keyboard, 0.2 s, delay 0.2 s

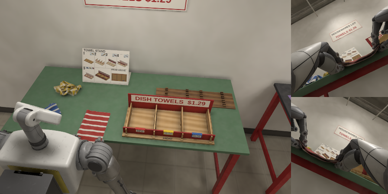R -312 1350 946, -11 41 90, 5 -91 42, 0, tips 16 38 135, 26 51 135, 8 54 137, -11 45 61. L -463 1350 961, 29 42 86, -4 91 -42, 0, tips 17 -39 135, 28 -52 135, 8 -54 137, -11 -45 61. Base. Camera 1363, 1 70 72, 100 -1 0

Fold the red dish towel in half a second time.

R> d1 r15 w6 k2 L> d1 r15 w6 k2
